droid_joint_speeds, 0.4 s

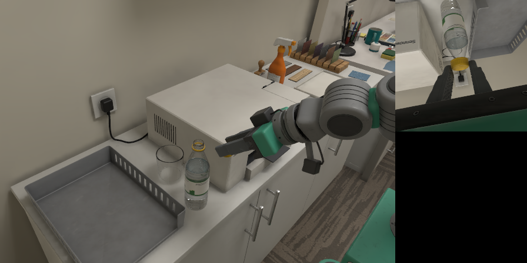R joints -58 -14 10 120 38 22 -159, 466 275 244, 75 11 -66, -14 99 0, 30. Torso joints 379. Camera 164 698 652, 55 -59 -59, -72 -70 4

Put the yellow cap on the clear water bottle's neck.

[0.38, 0.34, -0.01, -0.38, -0.28, -0.05, -0.17, 1.00, 0.000]
